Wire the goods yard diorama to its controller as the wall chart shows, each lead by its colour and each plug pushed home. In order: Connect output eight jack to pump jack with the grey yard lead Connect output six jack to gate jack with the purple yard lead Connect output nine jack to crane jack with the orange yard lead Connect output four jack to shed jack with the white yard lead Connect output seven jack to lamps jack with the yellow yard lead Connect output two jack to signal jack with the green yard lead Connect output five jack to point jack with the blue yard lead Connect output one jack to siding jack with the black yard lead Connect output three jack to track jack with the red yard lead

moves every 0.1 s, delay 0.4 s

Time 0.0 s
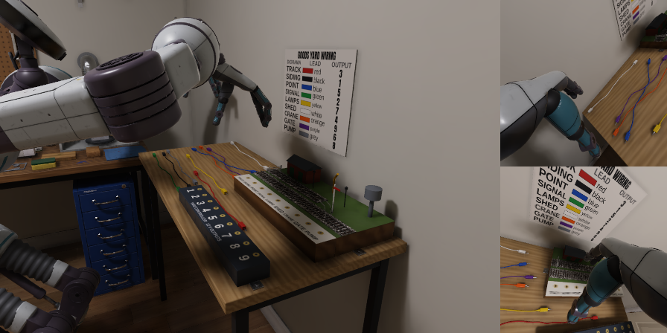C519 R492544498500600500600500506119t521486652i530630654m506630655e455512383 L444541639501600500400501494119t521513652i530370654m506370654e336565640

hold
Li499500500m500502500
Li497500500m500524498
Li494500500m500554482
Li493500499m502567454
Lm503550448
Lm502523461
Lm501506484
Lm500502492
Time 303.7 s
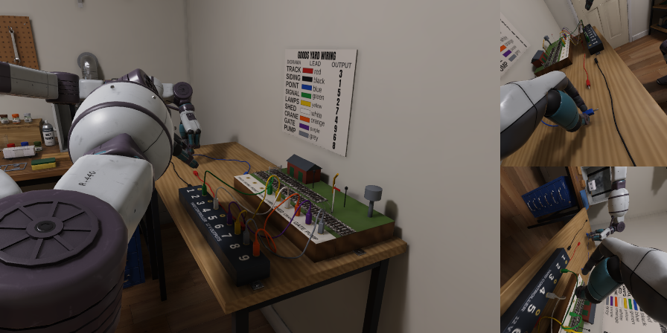C519 R459561456560574529456500590018t521531654i523584655m509554593e459539308 L438590579494600493437502578000t521455653i524428654m509445579e324529568

L495472533487486498500e500493501
L494472533487486499500
L494472533487486499500
L494475532487486498500
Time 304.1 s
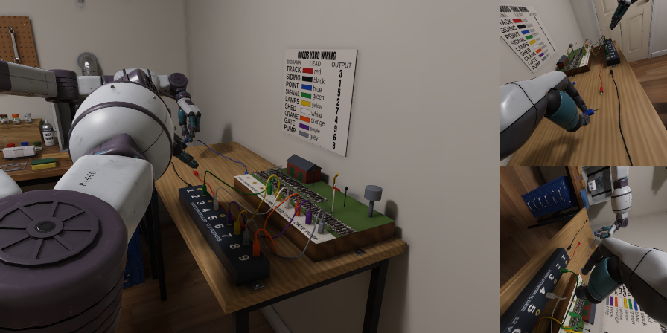C519 R459561456560574529456500590018t521531654i523584655m509554593e459539308 L436577590500596473423517562000t521455653i524428654m509445579e323528569

L495474532487486498500
L495474532487486499500
R500499500 L495473532487486499500
R500494500500499500500 L494473531487486498500
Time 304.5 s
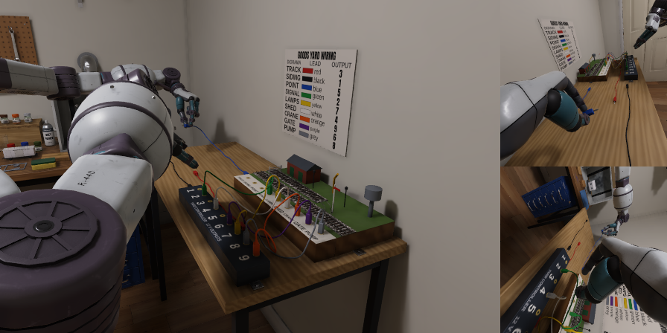C519 R459561456560574529456500590018t521531654i523584655m509554593e459538308 L433564604510589456413530540000t521455653i524428654m509445579e324525569

R500487501500498500500 L494474531487486498500
R500481509500497500500 L494474531488486498500e505490502
R500480518500496501500 L495473531488486499500
R501485527500496500500 L496472529487486499500
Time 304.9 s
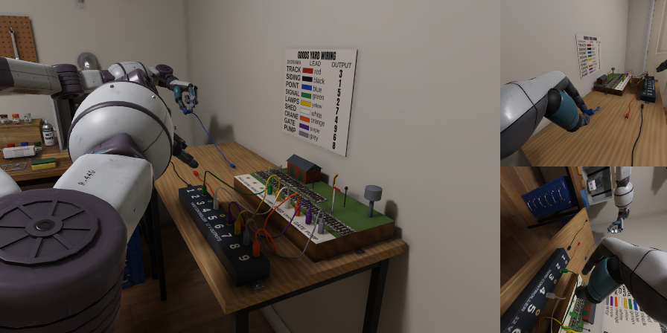C519 R459560456560574530456500590018t521531654i523584655m509554593e459538308 L431552617523578442408538515000t521455653i524428654m509445579e327524569

R500491532500496500500 L500471523487486498500
R500496535500496500500e513498534 L508471509487485498500
R499496535500495500500e511498535 L514472494487485498500e456516503
R498497535500495500500e509501535 L517477479487485498500
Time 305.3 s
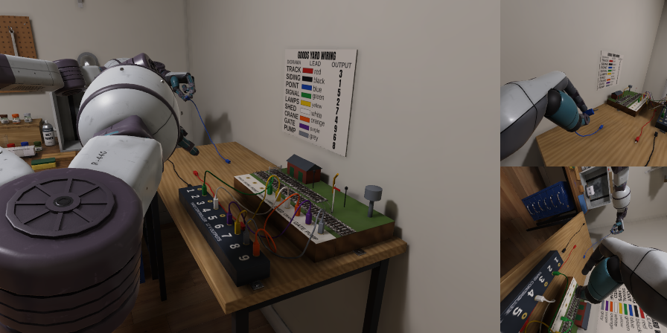C519 R459552463558574533451500587018t521531654i523584655m509554593e463535315 L429540629537565434409540488000t521455653i524428654m509445579e330519569

R499498534500496500500e508502534 L519483470487485498500e445518499
R500500534501496500500e507501533 L520489464486485498500t504487496m500499500e449518497
R500499535501495500500 L520490463487486497500e458517495
R500500537500495500500 L521490461489488497500e469511496
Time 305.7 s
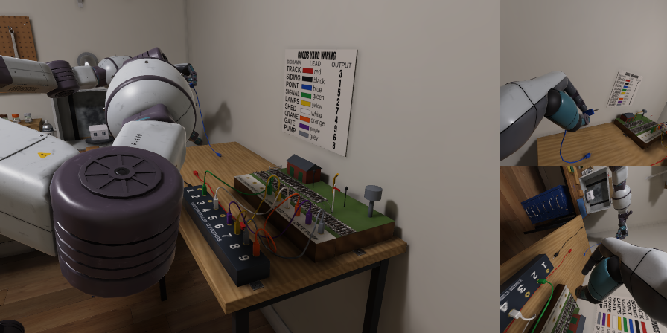C519 R459551478556575536445500584018t521531654i523584655m509554593e468535330 L435527628553551432415537462000t521455653i524428654m509445579e316523570

R500499540500495500500 L523487459492491498500
R499500543500495500500 L526487456495495499500
R500499545501494500500 L529485454
R500499546501494500500 L530486454
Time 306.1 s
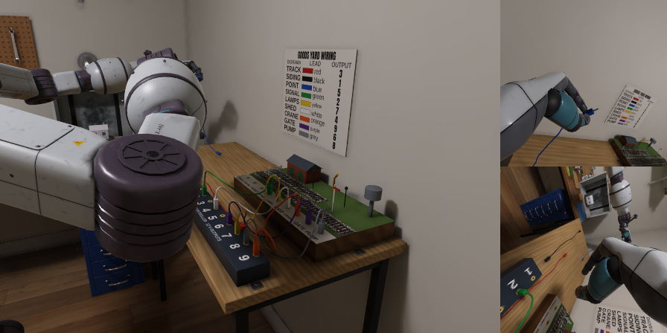C519 R459550493553575540440500580018t521531654i523584655m509554593e470534345 L445522614567538436426531440000t522455653i524428655m509444579e299529569

R500499546501494500500 L529483455e510491503
R499499546501494499500 L527479457e512486504
R499499546501494499500 L524472460
R499499546500494500500 L519462468
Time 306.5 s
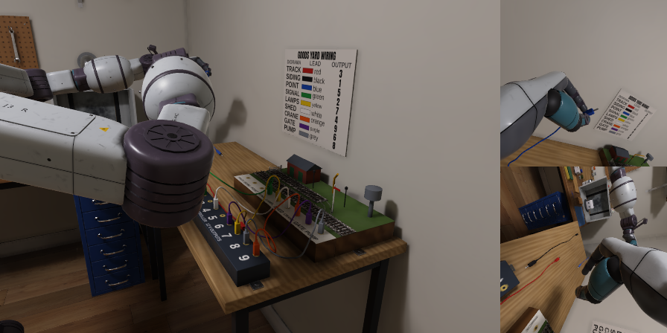C519 R458550512549575544434500575018t521531654i523584655m509554593e471534363 L457515596570534437429529436000t522455653i524428655m509444579e298528569

R500499546500495500500 L514454477
R500499546501495500500 L508448488
R499499545501494500500e489494541 L503447495e511479503
R500499543501494499500e488493539 L500448499e510479502
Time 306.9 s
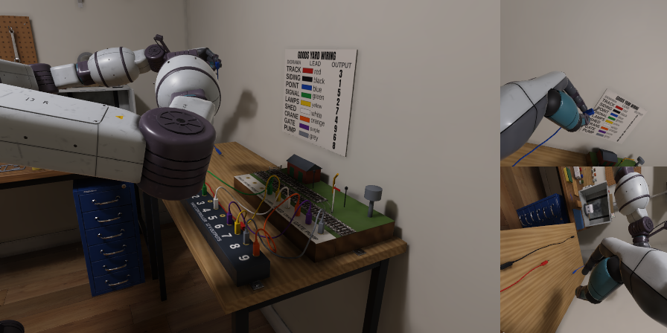C519 R457550532545575548427500569018t521531654i523584655m509554593e469532382 L467504579570534437429529436000t522455653i524428655m509444579e303522570

R500499539501495499500e487494537 L500452500501500500500
R500499532501496500500 L500461500
R500499525501497500500 L500470500
R501500514 L500483500t502488496i502513495
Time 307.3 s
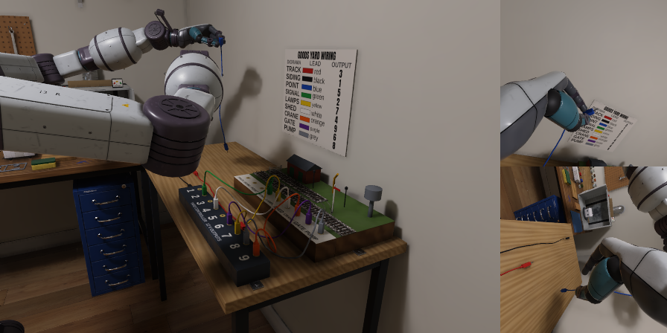C519 R457550552541575552422500562018t521531654i523584655m509554593e464530400 L470482576570534437429529436000t522455653i524428655m509444579e309513572

hold
hold
hold
L500500500
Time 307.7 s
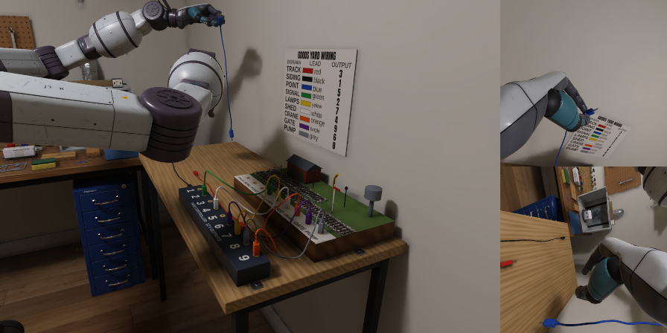C519 R457550563539575554419499559018t521531654i523584655m509554593e459529411 L470469576570535437429529436000t522455653i524428654m509444579e312509572

hold
hold
hold
hold
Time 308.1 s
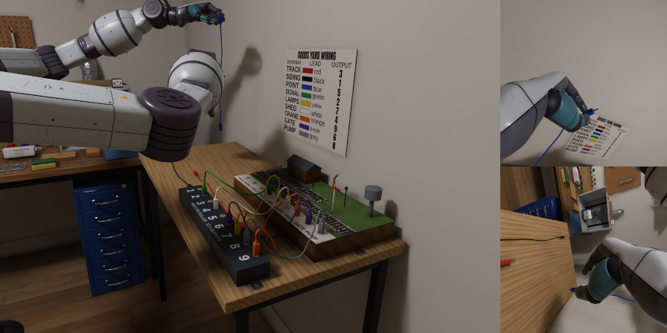C519 R457549563539574554419499559018t521531654i523584655m509554593e459529410 L470469576570535438429529436000t522455653i525428654m509444579e312509572

hold
hold
hold
hold
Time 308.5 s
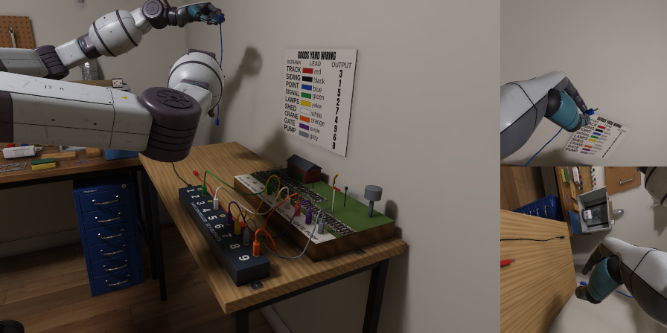C519 R457550563539574554419499559018t521531654i523584655m509554593e459529410 L470469576570534438429529436000t522455653i525428654m509444579e312509572

hold
hold
hold
hold
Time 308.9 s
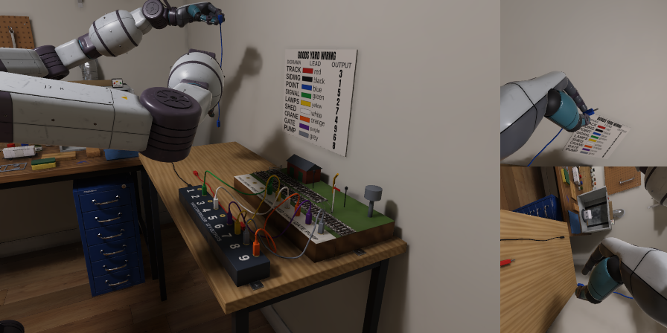C519 R457550563539574554419499559018t521531654i523584655m509554593e459529410 L470469576570534438429529436000t522455653i525428654m509444579e312509572

hold
hold
hold
hold
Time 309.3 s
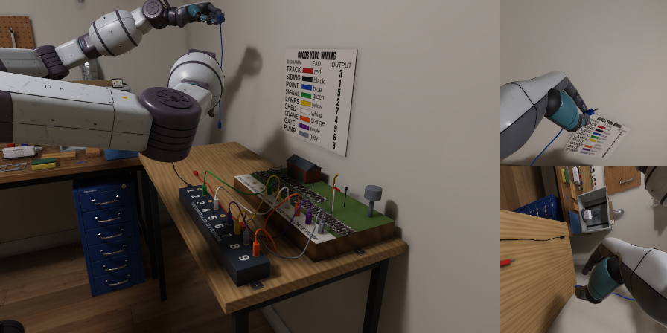C519 R457550563539574554419499559018t521531654i523584655m509554593e459529410 L470469576570534438429529436000t522455653i525428654m509444579e312509572

hold
hold
hold
hold
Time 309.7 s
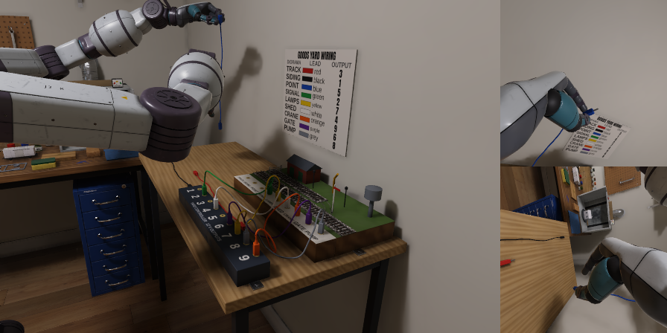C519 R457550563539574554419499559018t521531654i523584655m509554593e459529410 L470469576570534438429529436000t522455653i525428654m509444579e312509572

hold
hold
hold
hold
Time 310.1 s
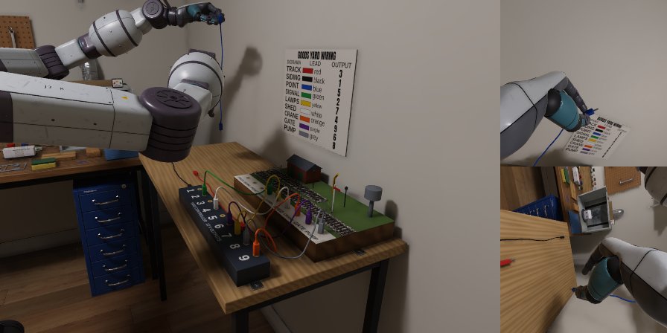C519 R457550563539574554419499559018t521531654i523584655m509554593e459529410 L470469576570534438429529436000t522455653i525428654m509444579e312509572

hold
hold
hold
hold
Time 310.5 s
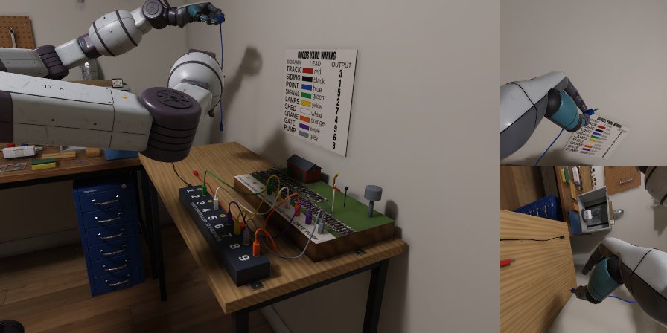C519 R457550563539574554419499559018t521531654i523584655m509554593e459529410 L470469576570534438429529436000t522455653i525428654m509444579e312509572

hold
hold
hold
hold
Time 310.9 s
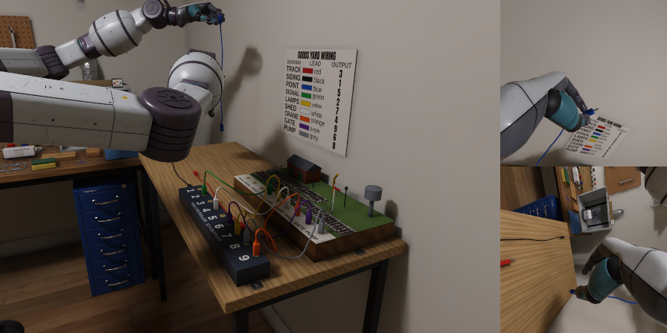C519 R457550563539574554419499559018t521531654i523584655m509554593e459529410 L470469576570534438429529436000t522455653i525428654m509444579e312509572

hold
hold
hold
hold
